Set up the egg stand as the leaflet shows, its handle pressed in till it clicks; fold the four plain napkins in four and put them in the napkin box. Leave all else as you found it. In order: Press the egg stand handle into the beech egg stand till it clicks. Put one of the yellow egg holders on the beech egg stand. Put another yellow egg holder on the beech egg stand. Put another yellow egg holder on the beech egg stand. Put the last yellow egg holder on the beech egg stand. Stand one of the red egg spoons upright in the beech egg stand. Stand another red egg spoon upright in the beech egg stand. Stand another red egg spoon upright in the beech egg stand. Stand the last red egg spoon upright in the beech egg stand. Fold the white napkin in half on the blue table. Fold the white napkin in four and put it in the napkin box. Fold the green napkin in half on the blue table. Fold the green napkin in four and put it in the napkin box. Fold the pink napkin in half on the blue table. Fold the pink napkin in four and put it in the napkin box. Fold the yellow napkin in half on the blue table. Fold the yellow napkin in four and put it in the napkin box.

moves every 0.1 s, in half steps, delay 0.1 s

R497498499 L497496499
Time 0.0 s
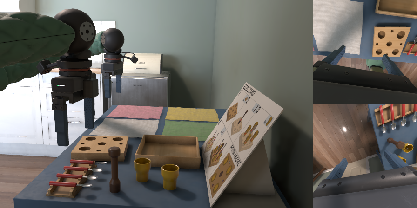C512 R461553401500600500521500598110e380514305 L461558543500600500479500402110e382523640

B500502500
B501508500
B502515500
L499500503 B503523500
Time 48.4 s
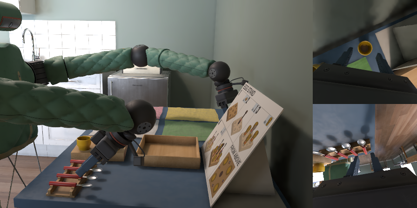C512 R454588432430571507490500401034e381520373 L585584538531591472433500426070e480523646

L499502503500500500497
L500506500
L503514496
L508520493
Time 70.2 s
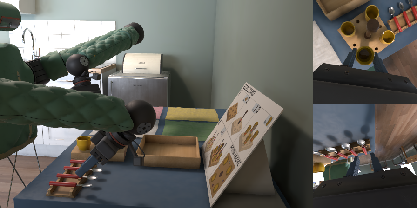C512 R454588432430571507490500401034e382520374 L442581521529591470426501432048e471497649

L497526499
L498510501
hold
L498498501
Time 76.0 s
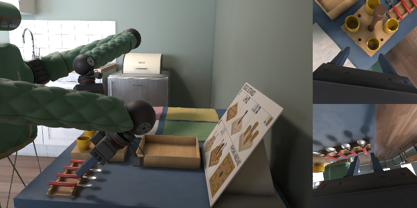C512 R454589432430571507490500401033e382521374 L444578535522589460414498449089e463505676

R489504504 L536496542495526498500
R488506502 L541496546495532498504
R486508503 L545496548495532498500e454546582
R488508502 L543498549495532498503e454542571
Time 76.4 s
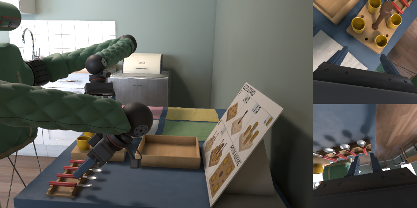C512 R452590432430571507490500401031e380522372 L451578542514587453406498466096e454514694

R488508502 L543496549495532498500
R489506504 L540496549495532498504
R486506503 L543496549494532497500
R486508503500500500497 L543498549494532497503
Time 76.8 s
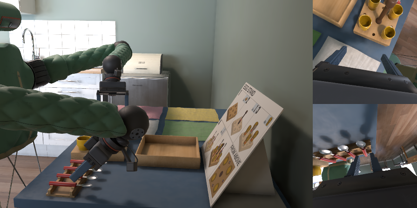C512 R449593432430571507490500401031e378523372 L461578553503585448401498490103e444523708

R488508502 L540498549495532498500
R488508502 L542498548495532498503e478528526
R489506501 L538496545495530498500
R489504501 L533496539496526497500
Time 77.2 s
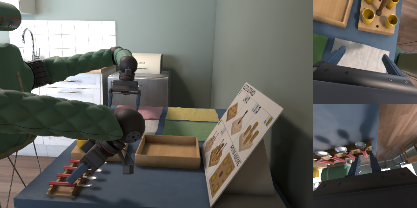C512 R447595433430571507490500401028e377524371 L470578563492583444401499513109e437529715

R491502500 L522498527497518499500
R494502501 L511498517499510498500
hold
hold
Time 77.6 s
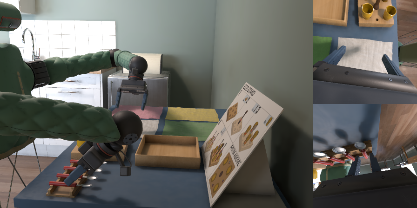C512 R446596433430571507490500401028e376525370 L474578568486582444403500525109e436532717

L499498498500500500500
L500498500
hold
hold
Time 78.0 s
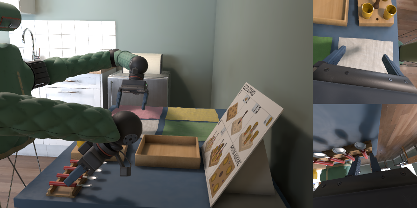C512 R446596433430571507490500401028e376525370 L475578568486582444403500525109e436532717

hold
hold
R497498499
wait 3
R497498499
R496500500
R494504501
R491506500
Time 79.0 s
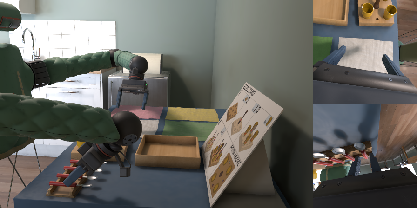C512 R445596433430571507490500401028e376525370 L475578568486582444403500525109e436532717

R489504501
R489504501
R489506501
R489506501
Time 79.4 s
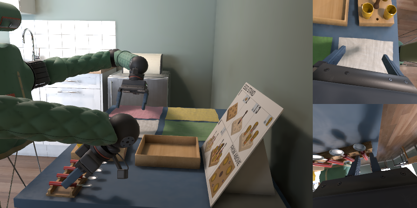C512 R443598433430571507490500401028e375526370 L475578568486582444403500525109e436532717

R489506501
R491504500
R492504502e509494504
R494502501e512496505
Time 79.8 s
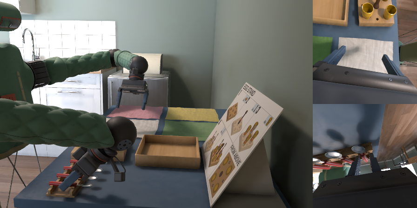C512 R442600433430571507490500401028e374526369 L475578568486582444403500525109e436532717

R496500502
hold
hold
hold
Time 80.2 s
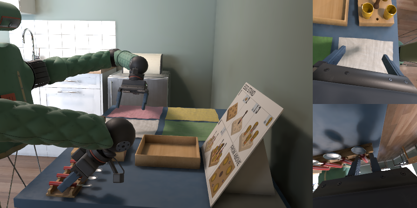C512 R441601433430571507490500401028e374526369 L475578568486582444403500525109e436531717

R498496501497500499492
hold
R498498501500500500500
R499498498500500500492
hold
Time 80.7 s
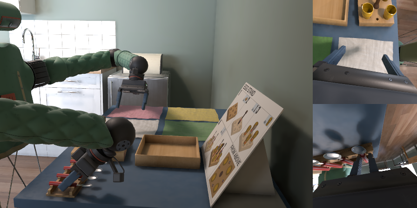C512 R441601433430571507490499401012e374526369 L475578568486582444403500525109e436531717

R498496501500500500495
hold
R498498501500500500496
hold
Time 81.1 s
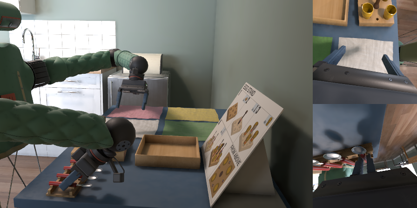C512 R441600433430571507490499401011e374526369 L475578568486582444403500525109e436531717

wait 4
R498488501
R498474501
R498456501502500499500
R499444503504498500500
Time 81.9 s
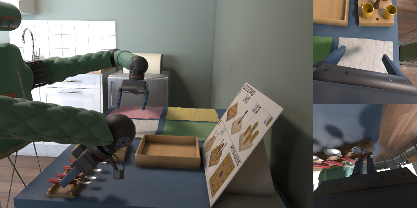C512 R441596433430571507490500401011e373525369 L475578568486582444403500525109e436531717

R504446511509490500500
R508458518515484499500
R511470524520478498500 L498498501
R513476525524476498500e534494516
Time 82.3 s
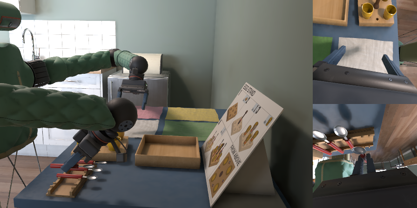C512 R443587437430571507501510401011e374523370 L475578568486582444403500525109e436531717

R514478526524476498500
R513478527524476498500
R513480527524476498500
R512480526524476498500e532488517
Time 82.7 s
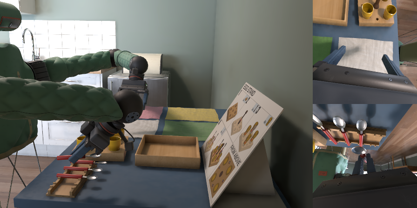C512 R446583442430571507519528406011e379522372 L475578568486582444403500525109e436532717

R512480526524476498500e536470524
R513478527524474498500
R513478527523476496500
R514480526526476497500e534490520
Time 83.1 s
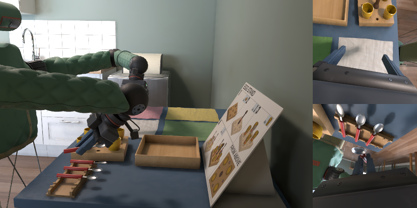C512 R450579448429571506536543417011e384518375 L475578568486582444403500525109e436532717

R513480525524476498500e534474525
R513478525524474498500e533482523
R513478527523474496500e533498518
R513480527526476497500e532504517
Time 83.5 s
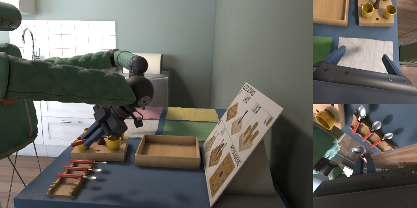C512 R453575453429571505551556435011e389514379 L475578568486582444403500525109e436532717

R513482527524476498500e532490521
R511482528524476498500e532480526
R510482531524476498500e534488525
R509486534524476498500e538504523
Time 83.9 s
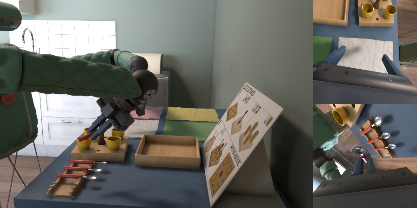C512 R456571461429571505563566459011e394511383 L475578569486582444403500525109e436532717

R510490535524474498500e539510522
R511492537524476498500e538496527
R510490540524476498500e538484532
R508488539524476498500e536492528
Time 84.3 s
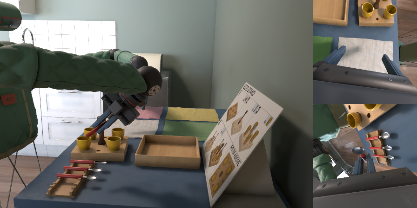C512 R459570468429570505568570481011e400509387 L475578568486582444403500525109e436532717

R508490539524474498500e539506526
R510492538524474498500
R510492538524476498500
R509490536524476498500e533500527
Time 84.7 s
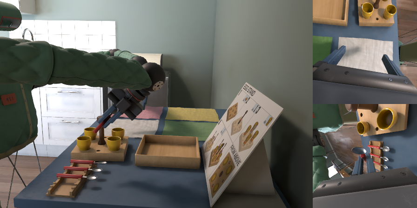C512 R461568477429571504571571507011e406511391 L475578569486582444403500525109e436532717

R509490536524476498500e535484535
R510490538524476498500e537492534
R510490538524476498500e535510526
R510492538524474498500e537520525
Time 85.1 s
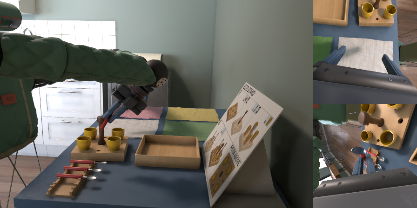C512 R464566485429571504568566532011e411509397 L475578569486582444403500525109e436532717

R509492536525474500500e537524525
R510490538525474500500e538524527
R510490538524476498500e536520528
R510490538524476498500e533502532
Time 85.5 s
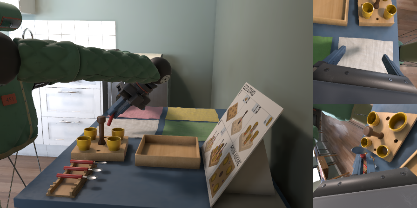C512 R466565493429570503560558556011e418512401 L475578569486582444403500525109e436532717

R510490538524476498500e532490537
R507490537524476498500e534500536
R503494539524476498500e532516530
R500498537524476498500
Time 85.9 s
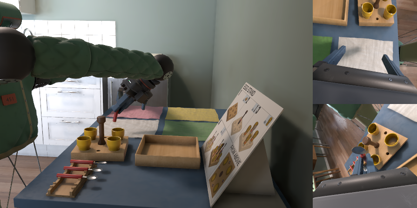C512 R468564502429571502548546575011e423511407 L475578569486582444403500525109e436532717

R489502538524476498500
R480506538525476500500
R469510540525476500500
R465512540527476499500e520534512
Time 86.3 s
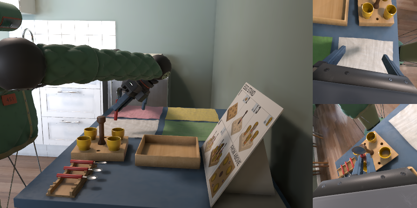C512 R465565511429571502533530589011e427517409 L475578569486582444403500525109e436532717

R463514541526476497500e518528513
R463514541524476498500
R462514539525476500500
R464516538525478500500
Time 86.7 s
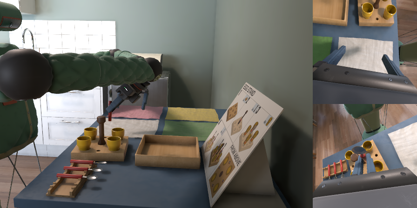C512 R457569520430571503516512598011e429522411 L475578569486582444403500525109e436532717

R468528533521480500500
R475540525516484500500e519542514
R485552515511492499500e514542508
R492560507e510538506
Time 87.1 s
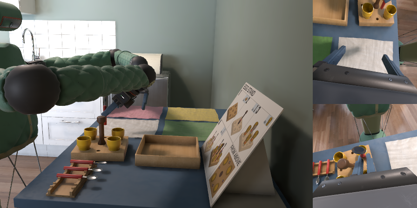C512 R453578525429571503505500600011e432531412 L475578569486582444403500525109e436531717

R497546499e508530507
R499528498500500500500
R499510498
hold
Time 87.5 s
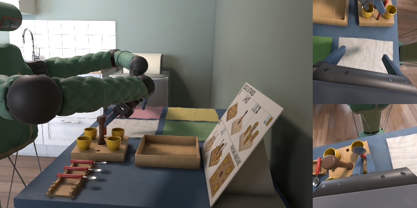C512 R453585526429571503505500600011e433535412 L475578569486582444403500525109e436532717

hold
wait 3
R498498496
hold
hold
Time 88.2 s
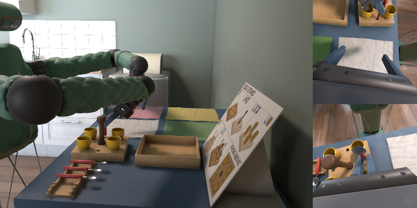C512 R453585525429571503505500600011e433535412 L475578569486582444403500525109e436532717

hold
R497498499
R497500499
R497502499
R497504499
R497506499
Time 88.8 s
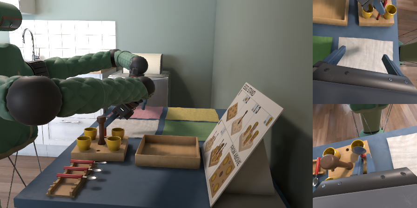C512 R453586525429571503505500600011e433535412 L475578569486582444403500525109e436532717

R497508499
R497506499
R497506499
R497506499
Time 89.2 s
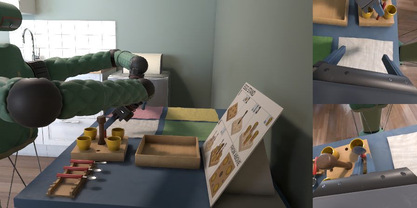C512 R452588525429571503505500600011e433537412 L475578569486582444403500525109e436532717

R497506499
R497506499
R497506499
R499506498
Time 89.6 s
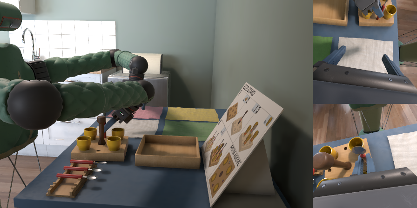C512 R452590525429571503505500600011e433538412 L475578569486582444403500525109e436532717

R499504498
hold
R497498499
hold
hold
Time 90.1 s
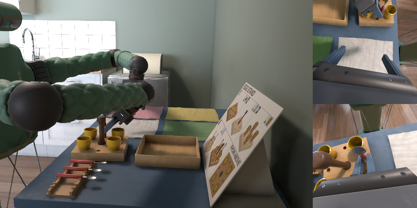C512 R452591525429571503505500600011e433538412 L475578569486582444403500525109e436532717

R497498499500500500510
hold
hold
hold
hold
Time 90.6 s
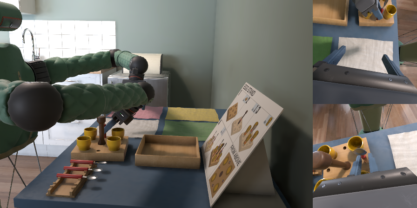C512 R452591525429571503505500600021e433538412 L475578569486582444403500525109e436532717

hold
R505490497
R512480498500500500503
R526464497e511484517
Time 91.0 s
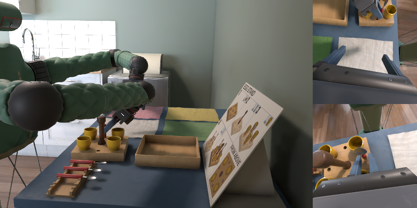C512 R455588525429571503505500600021e433538413 L475578569486582444403500525109e436532717

R537450496e510472518
R541446491495504498500e510474518
R537452484490510499500e508480514
R528460476485516501500e501474506
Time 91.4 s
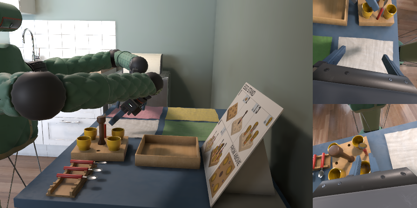C512 R463579524430571503508503600024e434531415 L475577569486582444403500525109e436531717

R518476467480520502500e496474500
R514482463475524500500e490472494
R514482463475524500503e491472496
R513482465475524500500
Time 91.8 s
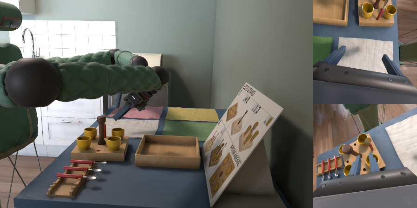C512 R467575516430571503524520595024e431523413 L475578568486582444403500525109e436532717

R513482465476524502500
R512484464476524502500
R514484463475524500500
R514482463475524500500
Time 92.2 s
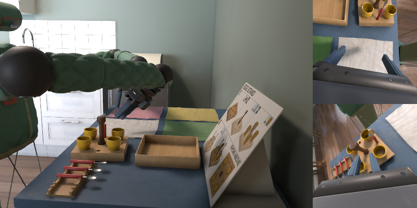C512 R470572509429571503541537584027e428518411 L475578569486582444403500525109e436532717

R512482464475524500500e494474501
R510484465475526500500e495474503
R509486466475524500500e495476503
R504490466476524502500e494482501
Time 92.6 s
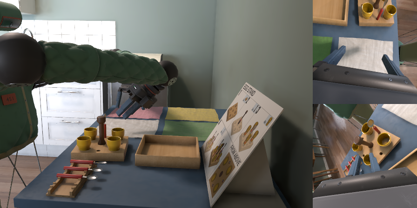C512 R473568501429571503556553564027e425511409 L475578569486582444403500525109e436531717

R501492465476526502500
R498496467475524500500
R493500467475524500500
R492500468476524502500
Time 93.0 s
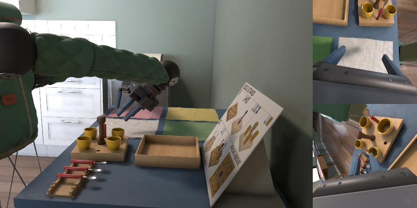C512 R473568495429571503564563544027e421506407 L475578569486582444403500525109e436532717

R491500466476526502500e491486496
R492502465475526500500e490482499
R493500467475524500500e490482499
R492500468478524501500
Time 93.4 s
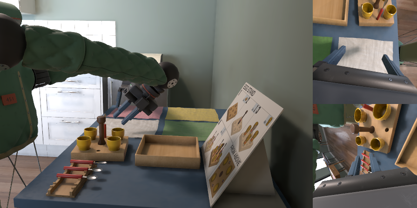C512 R472569488429570503569569520027e417502405 L475578569486582444403500525109e436532717

R492500468476526502500
R493502467475526500500
R493502467475524500500
R492500468476524502500
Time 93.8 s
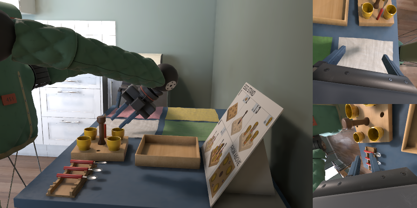C512 R471570481429571504570571493027e413498403 L475578568486582444403500525109e436532717

R492500468476524502500e491484500
R492500465475524500500e492482502
R491500466475524500500e495486503
R492502468478524501500e494490501
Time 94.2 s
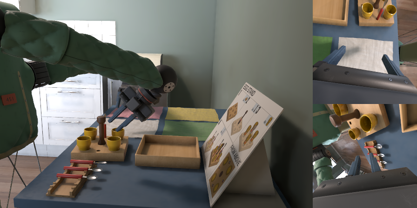C512 R469570474429570504566568468027e409494402 L475578569486582444403500525109e436532717

R493500467478526501500
R493500467475526500500
R492500468475524500500
R490504469476524502500
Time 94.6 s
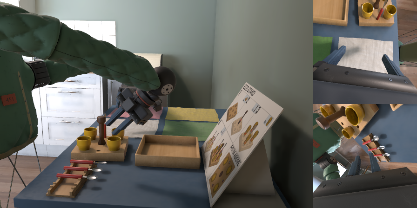C512 R468571468430571505557561444027e405490400 L475578569486582444403500525109e436532717

R489506467476524502500
R487508468476524502500e498488505
R485512469476526502500e500492504
R485516472475526500500e498510492
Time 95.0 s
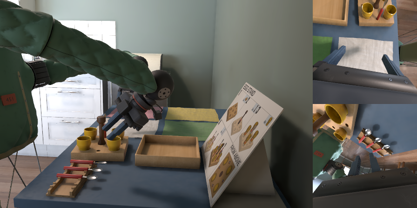C512 R466573461429570505543549425027e402487400 L475578569486582444403500525109e436532717

R484518470475524500500e496528480
R482520471476524502500e498526483
R482520471476526502500e497526481
R483518473476526502500e496530480
